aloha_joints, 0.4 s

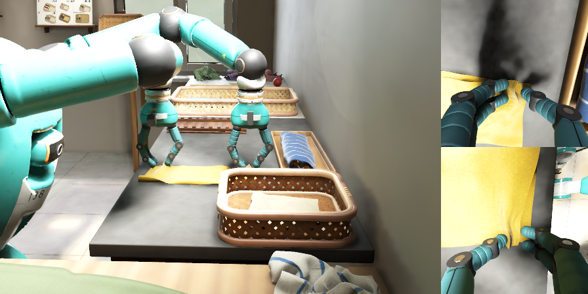R joints 134 13 -83 88 101 -82 -77, 358 179 21, 1 0 -100, -100 1 -1, 19, tips 0 -19 145, 12 17 146, -12 18 147. L joints 135 61 -106 90 -70 72 50, 575 172 22, 0 0 -100, 100 -1 0, 16, tips 0 18 145, 12 -16 147, -12 -16 146. Torso joints 332. Base. Camera 554 -991 391, -4 96 -27, 100 4 0
[2.351, 1.068, -1.859, 1.568, -1.216, 1.263, 0.874, 0.13, 0.000, 0.018, 0.145, 0.012, -0.016, 0.147, -0.012, -0.016, 0.146, 2.347, 0.224, -1.452, 1.538, 1.761, -1.426, -1.338, 0.15, 0.000, -0.019, 0.145, 0.012, 0.017, 0.146, -0.012, 0.018, 0.147, 0.332, 0.000, 0.000, 0.000]

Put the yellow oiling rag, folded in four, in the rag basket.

[2.349, 1.063, -1.857, 1.554, -1.214, 1.265, 0.866, 0.19, 0.000, 0.022, 0.145, 0.012, -0.020, 0.147, -0.012, -0.020, 0.146, 2.348, 0.224, -1.450, 1.549, 1.760, -1.425, -1.327, 0.19, 0.000, -0.021, 0.145, 0.012, 0.020, 0.146, -0.012, 0.020, 0.146, 0.332, 0.000, 0.000, 0.000]
